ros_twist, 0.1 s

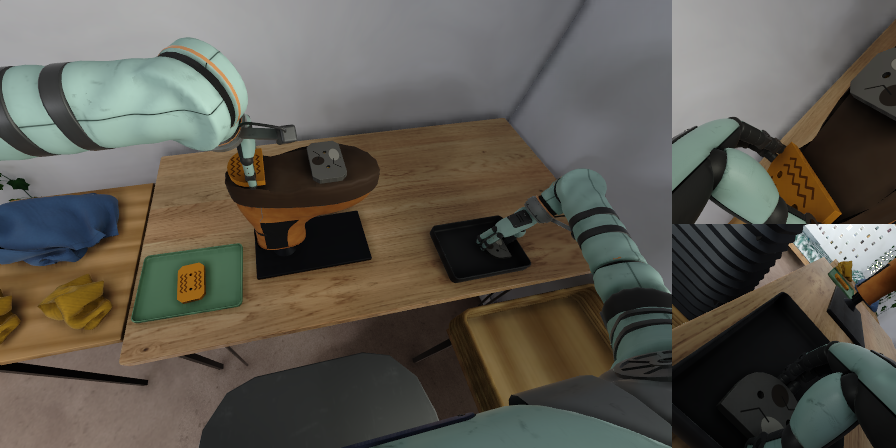R 377 -495 17, 0 0 -100, 2 100 0, 51, tips 13 5 105, 18 69 106, 4 69 105. L 477 43 297, 0 0 -100, -100 0 0, 72, tips 14 3 105, 17 -83 106, 4 -82 105. Base. Head -12 50. Camera 130 -18 620, 53 -13 -84, -21 -98 2

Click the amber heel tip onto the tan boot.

right_twist: {linear: {x: 0.000, y: 0.000, z: 0.000}, angular: {x: 0.00, y: 0.00, z: 0.00}}
right_gripper: {position: 0.053}
right_thumb: {thumb_x: -0.012, thumb_y: -0.017, thumb_z: 0.000}
right_index: {index_x: 0.000, index_y: 0.012, index_z: 0.001}
right_middle: {middle_x: 0.000, middle_y: 0.000, middle_z: 0.000}
left_twist: {linear: {x: 0.001, y: -0.003, z: -0.030}, angular: {x: 0.00, y: 0.00, z: 0.00}}
left_gripper: {position: 0.057}
left_thumb: {thumb_x: 0.000, thumb_y: 0.000, thumb_z: 0.000}
left_index: {index_x: 0.000, index_y: 0.000, index_z: 0.000}
left_middle: {middle_x: 0.000, middle_y: 0.000, middle_z: 0.000}
cmd_vel: {linear: {x: 0.000, y: 0.000}, angular: {z: 0.00}}
head: {pan: 0.00, tilt: 0.00}
